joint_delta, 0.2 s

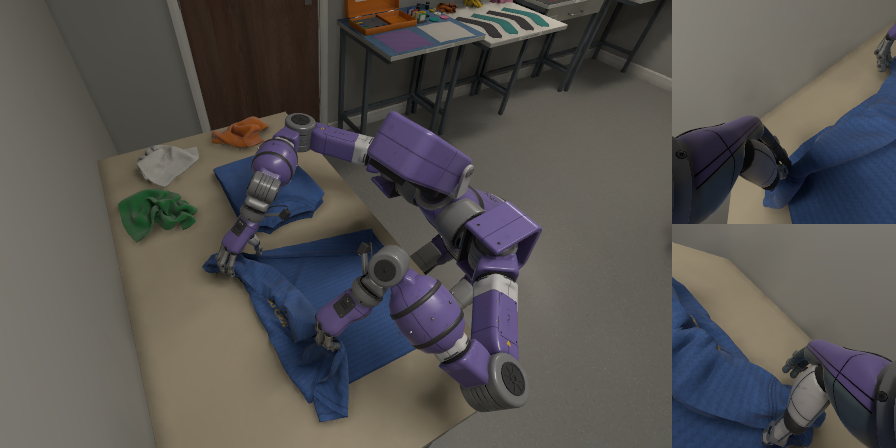R joints 138 52 -92 104 -106 63 -140, 611 -162 855, 2 1 -100, 95 31 2, 81, tips 14 -1 125, 21 94 125, 4 95 125, -13 95 122. L joints 120 51 -53 124 65 -103 61, 519 170 928, 3 0 -100, -100 0 -3, 0, tips 11 -49 120, 19 -58 125, 3 -57 126, -12 -51 122. Torso joints 225. Base. Camera 718 515 1697, -34 -59 -73, -88 48 2

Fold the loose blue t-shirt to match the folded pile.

R477502493505474481512501t500500500i500500500m500500500r500500500 Lt509474484i500522490m502512494r500500500 B500500500
